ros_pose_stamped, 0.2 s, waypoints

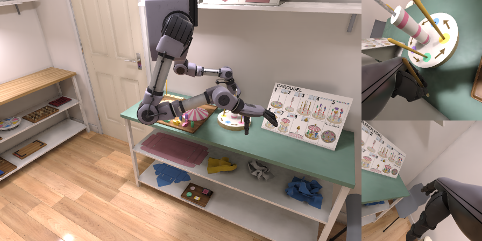R 380 -302 306, 36 -12 -92, 93 13 35, 96, tips 15 -12 123, 26 105 124, 5 106 125, -16 106 122, -40 102 103. L 382 397 80, 6 41 -91, -50 80 33, 0, tips 15 -37 124, 21 -51 125, 5 -53 125, -12 -42 58, -28 -39 53. Base. Camera 90 -1182 885, -4 85 -52, 100 3 -4
right_pose: {position: {x: 0.3796, y: -0.3018, z: 0.3064}, orientation: {x: 0.654, y: 0.731, z: 0.079, w: 0.178}}
right_gripper: {position: 0.0960}
right_thumb: {thumb_x: 0.0150, thumb_y: -0.0121, thumb_z: 0.1230}
right_index: {index_x: 0.0259, index_y: 0.1055, index_z: 0.1244}
right_middle: {middle_x: 0.0050, middle_y: 0.1064, middle_z: 0.1253}
right_ring: {ring_x: -0.0161, ring_y: 0.1062, ring_z: 0.1217}
right_little: {little_x: -0.0397, little_y: 0.1020, little_z: 0.1032}
left_pose: {position: {x: 0.3823, y: 0.3968, z: 0.0803}, orientation: {x: -0.249, y: 0.945, z: 0.196, w: 0.084}}
left_gripper: {position: 0.0000}
left_thumb: {thumb_x: 0.0147, thumb_y: -0.0374, thumb_z: 0.1240}
left_index: {index_x: 0.0207, index_y: -0.0508, index_z: 0.1253}
left_middle: {middle_x: 0.0050, middle_y: -0.0531, middle_z: 0.1251}
left_ring: {ring_x: -0.0116, ring_y: -0.0419, ring_z: 0.0581}
left_little: {little_x: -0.0275, little_y: -0.0392, little_z: 0.0529}
base: {forward: 0.0000, left: 0.0000, turn_left: 0.000}

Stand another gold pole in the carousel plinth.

right_pose: {position: {x: 0.3795, y: -0.3018, z: 0.3064}, orientation: {x: 0.653, y: 0.732, z: 0.079, w: 0.177}}
right_thumb: {thumb_x: 0.0150, thumb_y: -0.0120, thumb_z: 0.1231}
right_index: {index_x: 0.0259, index_y: 0.1054, index_z: 0.1244}
right_middle: {middle_x: 0.0050, middle_y: 0.1063, middle_z: 0.1253}
right_ring: {ring_x: -0.0161, ring_y: 0.1062, ring_z: 0.1218}
left_pose: {position: {x: 0.4255, y: 0.3580, z: 0.0920}, orientation: {x: -0.332, y: 0.931, z: 0.129, w: 0.075}}
left_thumb: {thumb_x: 0.0156, thumb_y: -0.0442, thumb_z: 0.1221}
left_index: {index_x: 0.0207, index_y: -0.0470, index_z: 0.1244}
left_middle: {middle_x: 0.0050, middle_y: -0.0481, middle_z: 0.1231}
left_ring: {ring_x: -0.0116, ring_y: -0.0419, ring_z: 0.0570}
left_little: {little_x: -0.0277, little_y: -0.0395, little_z: 0.0526}
base: {forward: 0.0001, left: 0.0000, turn_left: 0.000}
